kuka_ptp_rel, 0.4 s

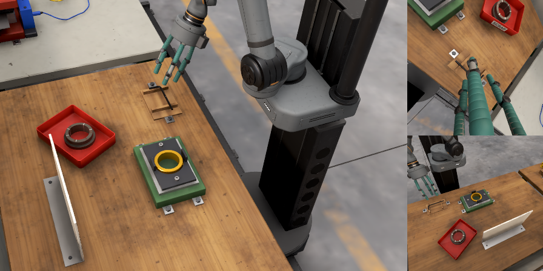R joints -36 114 21 125 30 51 141, 383 -161 117, 46 12 -88, 89 1 46, 63. Torso joints 780. Base. Camera 820 1041 1209, -30 -61 -73, -92 38 6

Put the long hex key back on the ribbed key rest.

PTP_REL {A1 0.49, A2 -0.89, A3 -1.46, A4 -0.27, A5 -1.91, A6 1.30, A7 2.23}
GRIP(90.4)
